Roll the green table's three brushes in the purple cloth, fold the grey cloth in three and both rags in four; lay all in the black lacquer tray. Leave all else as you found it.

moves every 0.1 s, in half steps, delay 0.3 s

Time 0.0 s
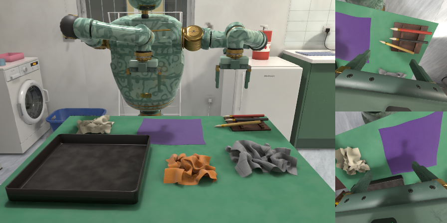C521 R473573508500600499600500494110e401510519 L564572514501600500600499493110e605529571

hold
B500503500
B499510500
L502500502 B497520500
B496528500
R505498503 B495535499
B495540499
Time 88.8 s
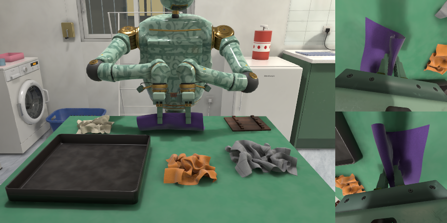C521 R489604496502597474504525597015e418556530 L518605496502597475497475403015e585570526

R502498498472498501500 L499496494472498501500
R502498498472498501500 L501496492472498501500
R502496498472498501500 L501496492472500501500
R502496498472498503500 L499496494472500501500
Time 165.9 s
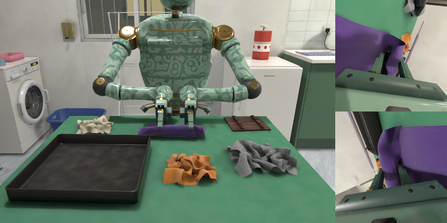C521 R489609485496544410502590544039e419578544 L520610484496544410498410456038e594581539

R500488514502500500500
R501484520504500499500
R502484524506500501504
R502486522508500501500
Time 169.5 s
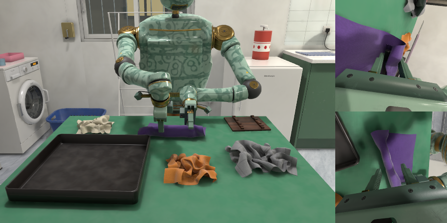C521 R491602485502590543503457590054e451552523 L520610484496544410498410456038e593581539

R500528514
R501526516
R500520512
R499512508
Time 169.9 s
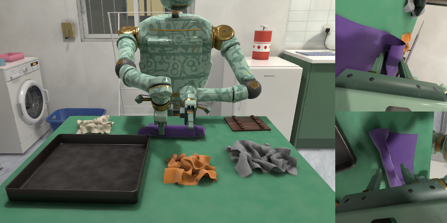C521 R491607487501590544503456590051e451554524 L520610484496544410498410456038e594581539

hold
hold
hold
hold
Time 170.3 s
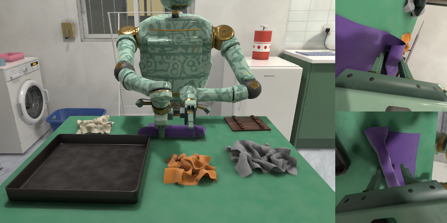C521 R491611489502590544503456590051e450557525 L520610484496544410498410456038e594581539

hold
hold
hold
hold
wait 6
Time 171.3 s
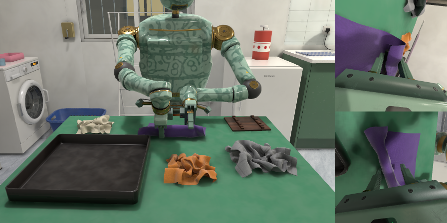C521 R491611489501590544503456590051e450558525 L520610484496544410498410456038e594581539

hold
hold
hold
hold
hold
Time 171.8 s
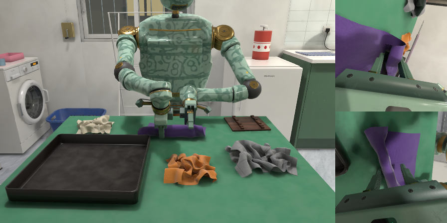C521 R491611489501590544503456590051e450558525 L520610484496544410498410456038e594581539

hold
hold
hold
hold
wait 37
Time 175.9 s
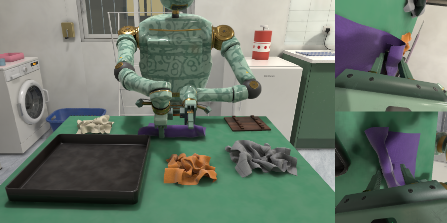C521 R491611489501590544503456590051e450558525 L520610484496544410498410456038e594581539

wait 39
R500500500500500500496
R500502498
R501502496500500500496
R502502498
R500502498500500500496
R498502498
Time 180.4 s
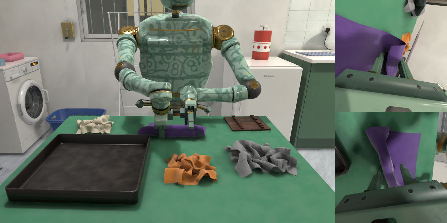C521 R491611489501590544503456590042e450557525 L520610484496544410498410456038e594581539

R500500500500500500496
hold
R500500500500500500496
hold
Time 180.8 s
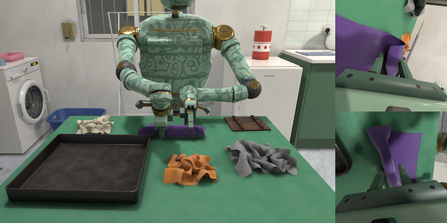C521 R491612488502590544503456590034e452557525 L520610484496544410498410456038e594581539

R500498502498500500496
R500498502
R500500500500500500496
R500500500
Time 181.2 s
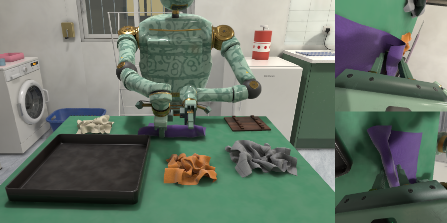C521 R491612488502590544503456590026e452557525 L520610484496544410498410456038e594581539

R500498502500500500496
hold
R500500502500500500497
R500500500
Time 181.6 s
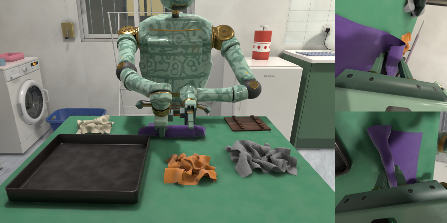C521 R491612488501590544503456590019e452557525 L520610484496544410498410456038e594581539

hold
hold
R500498502500500500496
hold
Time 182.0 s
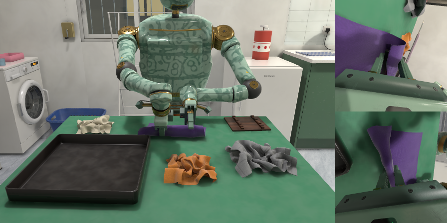C521 R491612488501590544503456590017e452557525 L520610484496544410498410456038e594581539

R500500500500500500496
hold
hold
hold
hold
